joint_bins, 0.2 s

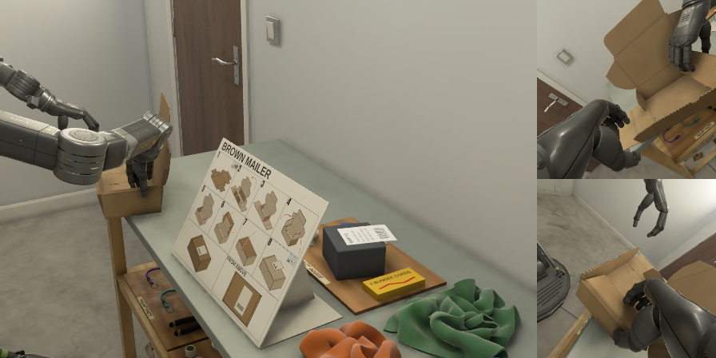R joints 72 40 -84 87 107 -60 -57, 465 -107 888, 0 1 -100, -6 100 1, 51, tips 15 14 124, 21 78 125, 4 80 125, -13 79 122, -27 82 109. L joints 65 60 -81 142 26 -77 76, 381 165 954, 17 -3 -99, -97 16 -17, 51, tips 15 -14 125, 21 -79 125, 4 -80 126, -12 -80 121, -28 -82 109. Torso joints 326. Base. Camera 50 -1635 1571, 43 81 -39, 88 -47 -1

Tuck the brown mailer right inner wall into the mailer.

134 129 132 131 130 121 134 132 128 128 128 128 129 129 128 128 128 128 128 128 128 128 128 128 128 128 128 128 128 128 134 128 128 128 128 128 128 128 128 128 128 128 128 128 128 128 128 128 128 128
